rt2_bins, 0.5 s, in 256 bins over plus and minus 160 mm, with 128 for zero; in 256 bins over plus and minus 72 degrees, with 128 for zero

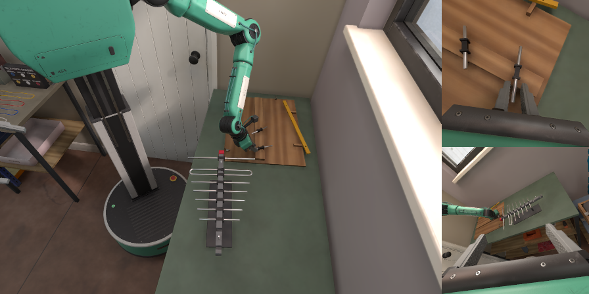R 363 -234 471, 33 82 -47, 74 -53 -41, 110. L 352 509 46, 16 55 -82, 96 -28 0, 20. Base. Camera 911 -9 908, -56 34 -76, 51 86 1

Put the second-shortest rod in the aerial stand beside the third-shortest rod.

0 128 128 128 128 128 128 0 128 130 122 128 128 128 255 128 128 128
